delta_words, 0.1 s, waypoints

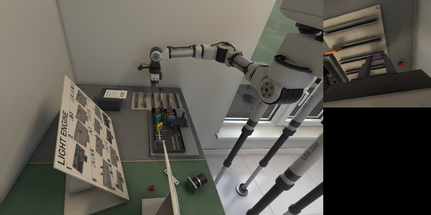R 0 539 891, -1 100 0, -10 0 100, 35. Base. Camera 1389, 6 60 80, 100 -10 0

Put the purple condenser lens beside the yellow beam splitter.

R right 1 up 54 near 8 close 35 B500500500
